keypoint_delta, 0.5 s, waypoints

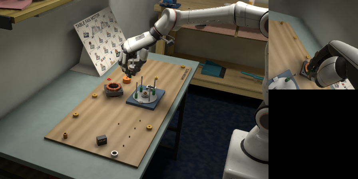R 14 619 1223, -11 99 7, -99 -11 -12, 2, tips 21 55 176, 33 79 177, 9 79 177, -14 61 80, -32 59 72. Base. Camera 766, 2 50 86, 100 -4 0

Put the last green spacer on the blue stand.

R575485449499499496508500496t501509498i499496499m500497499r500500500l501500500 B500500500
